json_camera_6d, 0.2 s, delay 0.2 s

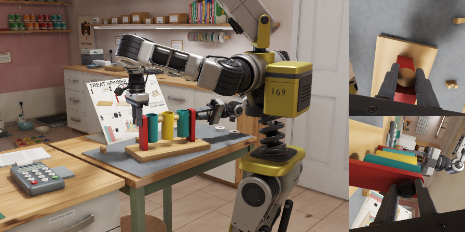R 93 -7 1665, -87 12 -48, 21 -79 -58, 27. L -145 24 1531, 0 97 23, -50 -20 84, 27. Base. Camera 1390, -1 -97 -23
{"right": {"position": [0.093, -0.007, 1.665], "rotation": [0.447, 0.607, -0.657, 0.212, -0.786, -0.582], "gripper": 0.027}, "left": {"position": [-0.145, 0.024, 1.531], "rotation": [-0.867, 0.116, -0.485, -0.498, -0.204, 0.843], "gripper": 0.027}, "base": [0.000, 0.000, 0.000]}

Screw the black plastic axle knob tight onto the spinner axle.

{"right": {"position": [0.092, -0.007, 1.664], "rotation": [0.448, -0.253, -0.857, -0.225, -0.960, 0.166], "gripper": 0.023}, "left": {"position": [-0.144, 0.024, 1.532], "rotation": [-0.868, 0.119, -0.482, -0.496, -0.205, 0.844], "gripper": 0.000}, "base": [0.000, 0.000, 0.000]}
